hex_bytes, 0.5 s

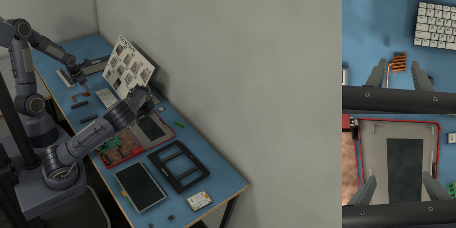R -89 1069 1104, 2 96 28, 76 -19 62, 82. L -457 1101 1382, 24 95 18, 60 0 -80, 44. Base. Camera 1160, 3 68 73, 100 -5 0

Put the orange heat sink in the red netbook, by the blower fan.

6A9A2E82E794838C934218008008008008008009A4800800800
